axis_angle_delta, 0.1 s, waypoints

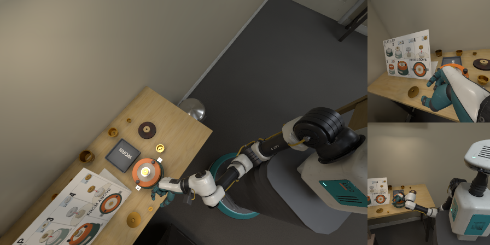R 541 -308 1010, 75 23 -62, 30 -96 0, 15, tips 15 25 124, 15 67 125, 6 43 74, -10 40 65, -21 40 59. Base. Camera 438 -299 1792, -23 -27 -94, -80 60 2

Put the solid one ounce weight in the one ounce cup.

position: 2.0 0.3 -0.2; rotation: -0.30 0.81 -0.50 1.3; gripper: 1.8; thumb: 0.0 -0.2 0.0; index: 0.0 0.3 0.0; middle: 0.0 0.1 0.1; ring: 0.0 0.0 0.1; little: 0.0 0.0 0.0
base: 0.0 0.0 0.1
